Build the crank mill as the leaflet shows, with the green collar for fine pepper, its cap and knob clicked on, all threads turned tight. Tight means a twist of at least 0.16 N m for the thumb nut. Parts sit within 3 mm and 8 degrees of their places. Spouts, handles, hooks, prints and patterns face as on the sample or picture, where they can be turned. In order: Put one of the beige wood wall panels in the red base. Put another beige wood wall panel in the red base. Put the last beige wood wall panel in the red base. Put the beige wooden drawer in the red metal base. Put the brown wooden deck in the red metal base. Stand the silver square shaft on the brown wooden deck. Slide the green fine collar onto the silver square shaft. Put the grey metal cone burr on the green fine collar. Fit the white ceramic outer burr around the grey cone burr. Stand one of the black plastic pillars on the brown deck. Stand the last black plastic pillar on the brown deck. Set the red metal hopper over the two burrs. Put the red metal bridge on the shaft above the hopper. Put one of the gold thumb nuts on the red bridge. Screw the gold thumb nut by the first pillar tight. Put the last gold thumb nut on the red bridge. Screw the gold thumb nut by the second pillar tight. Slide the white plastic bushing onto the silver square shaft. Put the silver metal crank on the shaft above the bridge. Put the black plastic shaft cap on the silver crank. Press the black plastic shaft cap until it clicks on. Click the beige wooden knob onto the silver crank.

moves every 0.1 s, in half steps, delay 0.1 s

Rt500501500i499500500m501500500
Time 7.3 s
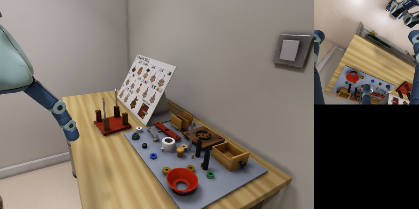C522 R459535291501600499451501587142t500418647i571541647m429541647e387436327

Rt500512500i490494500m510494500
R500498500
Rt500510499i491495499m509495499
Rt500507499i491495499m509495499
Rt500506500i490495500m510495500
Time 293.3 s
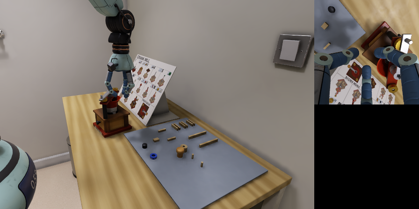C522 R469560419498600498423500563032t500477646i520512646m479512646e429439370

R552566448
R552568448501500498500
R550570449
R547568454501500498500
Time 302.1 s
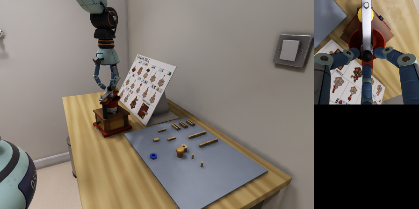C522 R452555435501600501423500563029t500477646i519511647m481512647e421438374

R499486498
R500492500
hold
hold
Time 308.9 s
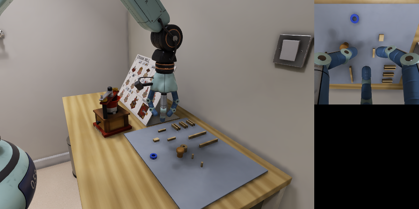C522 R508569394500600500503500600037t500474647i523513647m477513646e449448364

R561556458499536498500
R552560463499532498500
R536556473499524498500
R522550483500516500500
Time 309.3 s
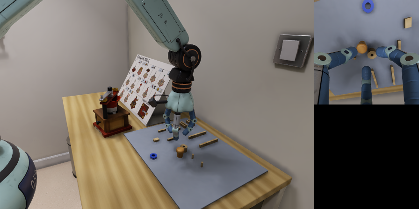C522 R520582386500600500528500596037t500474647i523513647m477513646e460458362

R512536490500508500500
R505526496
R500512500
hold
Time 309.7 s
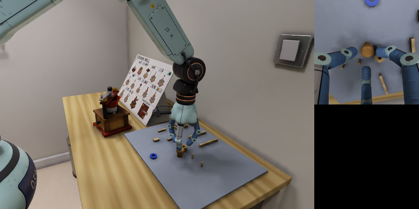C522 R523589384500600500533500594037t500474647i523513647m477513646e465464362

R500500500
hold
R500502500
R500514500
R501528502
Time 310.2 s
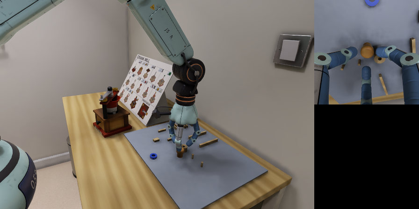C522 R522590384500600500533500594037t500474647i523513647m477513646e465464362

R501530502
R500524500
R500514500
hold
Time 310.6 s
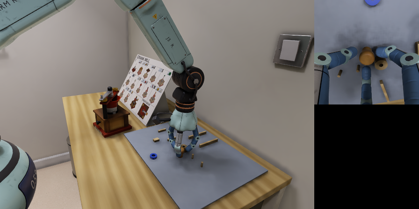C522 R523595384500600500533500594037t500474647i523513647m477513646e468468363

hold
Rt500505500i495497500m504498500
hold
Rt500505500i495497500m504498500
Rt500505500i495497500m504498500
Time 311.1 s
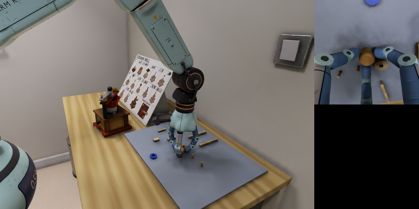C522 R523595384500600500533500594029t500478647i519511647m480511646e468468364

Rt500505500i495497500m504498500
Rt500505500i495497500m504498500
Rt500502499i497498498m501499499
Rt500507496i490494494m509495495
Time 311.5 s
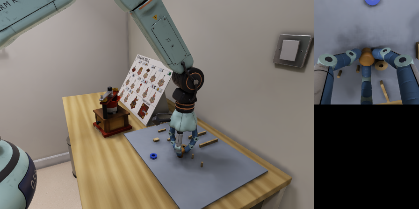C522 R523595384500600500533500594023t500481648i516510648m482510647e468468364

Rt500513493i483490489m516491491
Rt500517491i479487487m520489488
Rt500516492
Rt500511495i486491492m514493493
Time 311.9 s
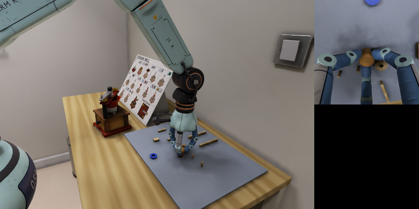C522 R523595384500600500533500594020t500482646i515509646m483509646e468468364

hold
hold
R498486501
R492468502
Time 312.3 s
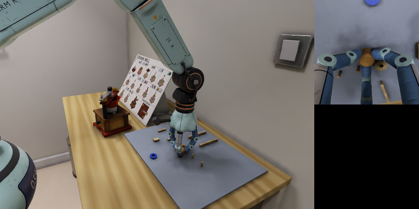C522 R522595384500600500533500594020t500482646i515509646m483509646e468468364

R477452508
R461442515
R444436522
R431436528502500499500t500512495i485491492m514492493
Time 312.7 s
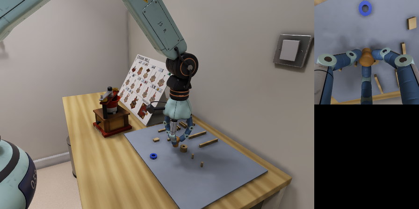C522 R516584387500600500533500594020t500482646i515509646m483509646e462460363

R424438532
R420442533t500513493i483489490m516491491
R420446533502500501500t500515493i481488489m518490490
R420448533t500516492i480488488m519489489
